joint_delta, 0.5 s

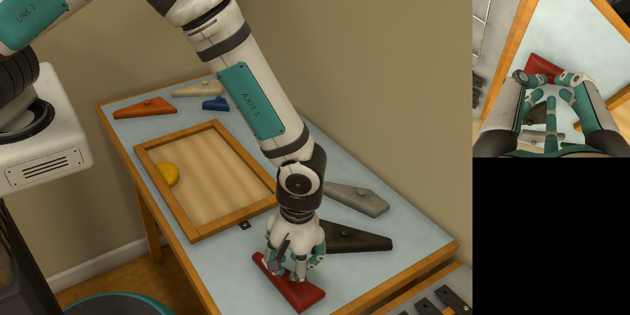R joints 44 46 102 0 31 -115, 437 -368 77, 0 0 -100, 35 94 0, 31, tips 0 -24 147, 22 -7 147, 13 18 146, -14 19 147, -21 -7 147. Torso joints 830. Base. Camera 113 -744 763, 37 67 -65, 87 -49 -2

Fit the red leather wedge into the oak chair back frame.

R499512498496483504517t500492500i509497500m506508500r495507500l491497500 B500500500
